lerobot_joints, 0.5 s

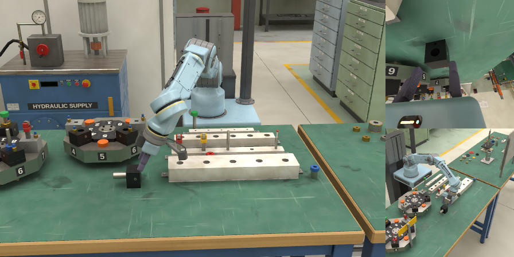R joints 8 60 -15 48 -34 77 57, 732 -244 76, 1 -42 -91, 100 1 0, 57. Torso joints 482. Base. Camera 1800 -152 655, -92 4 -40, 5 100 0
{"j1.pos": 7.9, "j2.pos": 60.4, "j3.pos": -15.3, "j4.pos": 48.3, "j5.pos": -33.8, "j6.pos": 77.4, "j7.pos": 56.9, "grip.pos": 79, "t1.pos": 482.0, "forward.pos": 0.0, "left.pos": 0.0, "turn_left.pos": 0.0}

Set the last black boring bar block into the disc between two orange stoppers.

{"j1.pos": 2.7, "j2.pos": 60.1, "j3.pos": -19.6, "j4.pos": 53.9, "j5.pos": -37.0, "j6.pos": 71.7, "j7.pos": 65.1, "grip.pos": 79, "t1.pos": 482.0, "forward.pos": 0.0, "left.pos": -0.1, "turn_left.pos": 0.0}
